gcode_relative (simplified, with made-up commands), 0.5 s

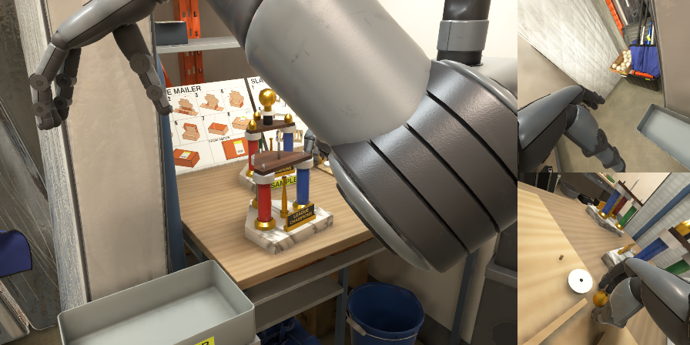R 574 -431 26, 1 3 -100, -10 99 3, 38, tips 17 20 124, 26 74 125, 6 74 124, -13 40 67. L 292 441 408, 0 -1 -100, -64 -77 1, 96, tips 17 13 122, 29 -106 123, 6 -107 125, -18 -107 121. Base. Camera -139 667 509, 62 -69 -38, -75 -66 -3

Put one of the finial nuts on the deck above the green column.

T1 G91 G1 X0.0 Y0.0 Z0.0 A0.0 B0.0 C0.0 S20.5
T1 M100 (thumb) 0.2 8.5 0.0
T1 M100 (index) -0.3 -9.2 -0.1
T1 M100 (middle) 0.0 -9.5 -0.1
